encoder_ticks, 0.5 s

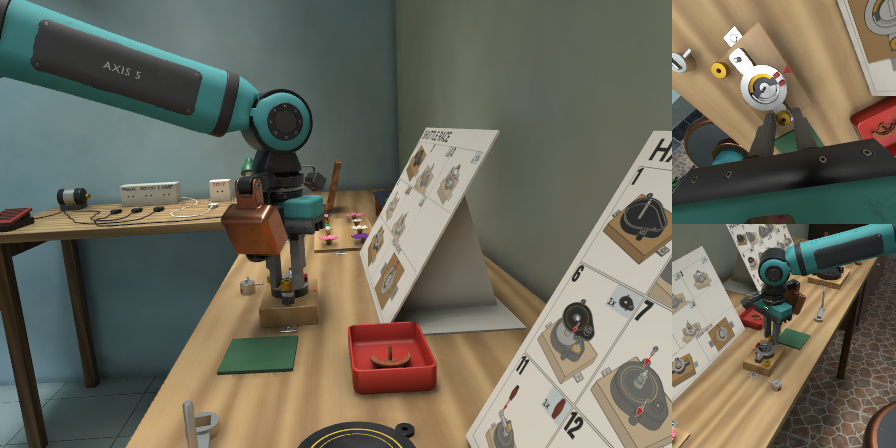R joints -37 3 107 0 70 135, 546 364 66, 0 0 -100, 99 -13 0, 25. Camera 776 -276 284, -23 95 -20, 97 22 -5
1627,2077,3264,2046,2850,3580,25

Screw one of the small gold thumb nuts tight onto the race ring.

1626,2078,3264,2045,2850,2783,25
